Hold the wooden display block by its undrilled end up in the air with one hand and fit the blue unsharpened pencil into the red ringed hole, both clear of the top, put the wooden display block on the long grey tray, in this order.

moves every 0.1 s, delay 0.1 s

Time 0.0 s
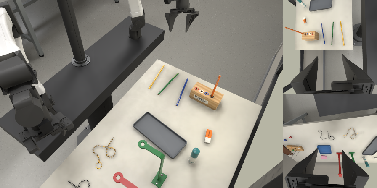C552 R434660327526591466574504567075 L544660467509586450419536546075

hold
L501504496503504497500
L502511490506511493500
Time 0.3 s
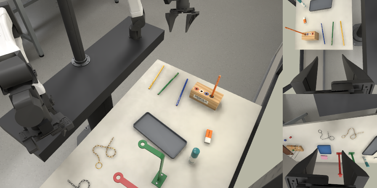C552 R434660327526591466574504567075 L544660466509586450419536547075

L504518482511519487500
L505523475514525483500
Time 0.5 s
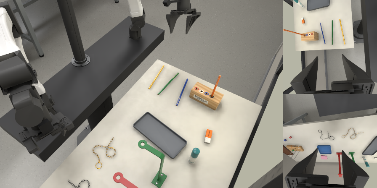C552 R434660327526591466574504567075 L546662463512588454428539558075

L506525471515528480500
L507526471515529478500
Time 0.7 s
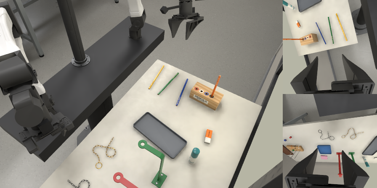C552 R434660327526591466574504567075 L547665459515590459441541569075

L507526469515529477500
L508525469514529476500
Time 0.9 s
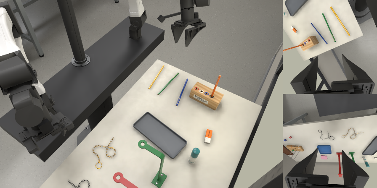C552 R434660327526591466574504567075 L548669453522591464461542582075

L508525468513528475500
L508526467513528474500
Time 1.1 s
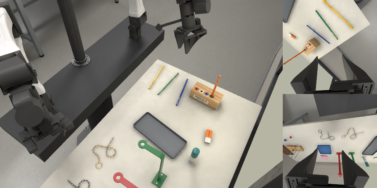C552 R434660327526591466574504567075 L550673447530589467483539590075

L506527465512527473500
L506527465511526473500
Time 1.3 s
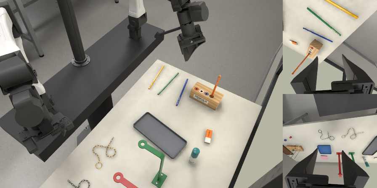C552 R434660327526591466574504567075 L552677440540586467506533594075

L505526465510525473500
L506525466509523474500
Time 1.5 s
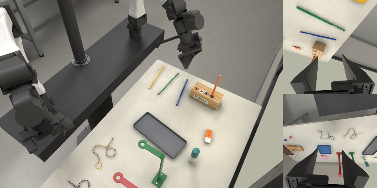C552 R434660327526591466574504567075 L554682433550579465527524593075

L504523471507520477500
L503521475505517480500
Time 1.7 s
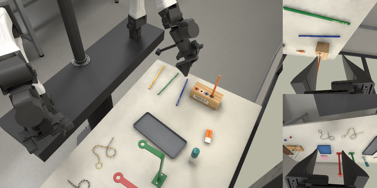C552 R434660327526591466574504567075 L555686425559570459546512588075

L501517481504513484500
L500513487503509488500
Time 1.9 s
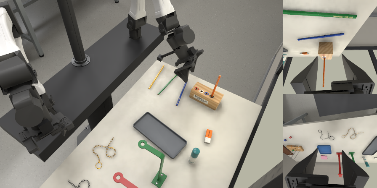C552 R434660327526591466574504567075 L556689421562565456554506584075

L500509494502505493500
hold
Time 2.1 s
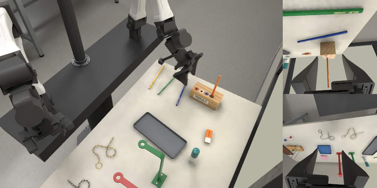C552 R434660327526591466574504567075 L556690418564561453558502581075

hold
hold
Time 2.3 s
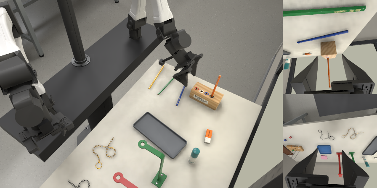C552 R434660327526591466574504567075 L556690418564560452559501581075

L508510493501500499500
L518514485500501499500
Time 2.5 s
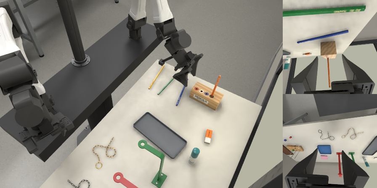C552 R434660327526591466574504567075 L557690418564560452559501581075

L523516481
L525512481
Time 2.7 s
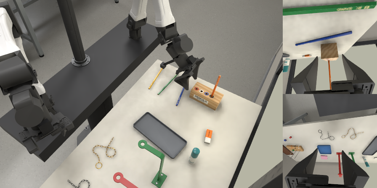C552 R434660327526591466574504567075 L559694415564561452559501580075

L524509483
L521508484
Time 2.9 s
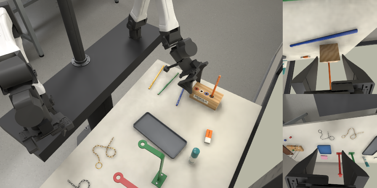C552 R434660327526591466574504567075 L563697412564560452559501581075

L519509486
L518510487
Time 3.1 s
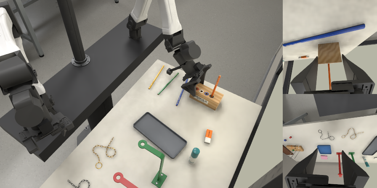C552 R434660327526591466574504567075 L568698409564560452559501581075

L514507491
L509503495500500500460
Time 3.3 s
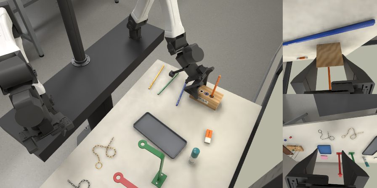C552 R434660327526591466574504567075 L569700408564560452559501581075

L504500497500501499460
L503501498500501500460
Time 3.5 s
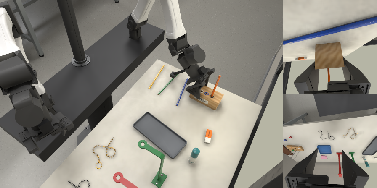C552 R434660327526591466574504567075 L570700407564560452559501581060

L503501498500501500490
L502501498500501500490
L502501498500501500490
R502501502500499500500 L503500498500501499500
R516507508501494498500 L503491497499504498500
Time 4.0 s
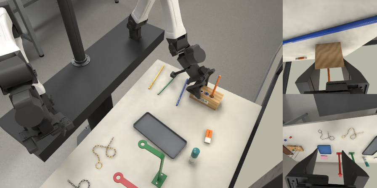C552 R434660327526591466574504567075 L570700407564560452559501581060

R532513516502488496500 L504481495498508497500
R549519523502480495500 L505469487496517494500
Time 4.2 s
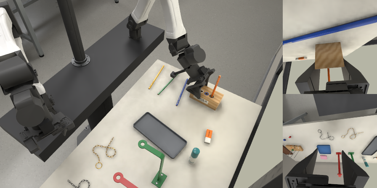C552 R437661328529590468571502571075 L571699407564560451561500580060

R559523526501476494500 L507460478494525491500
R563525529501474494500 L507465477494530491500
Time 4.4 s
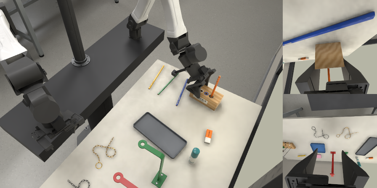C552 R447665333536589473560500580075 L570698406557560445570499572060

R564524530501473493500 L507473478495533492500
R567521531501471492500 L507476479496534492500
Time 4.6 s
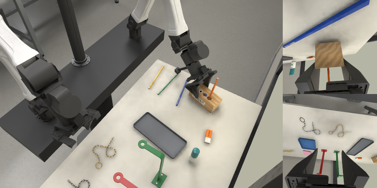C552 R456668336542588478550498587075 L569697405549560437579499561061

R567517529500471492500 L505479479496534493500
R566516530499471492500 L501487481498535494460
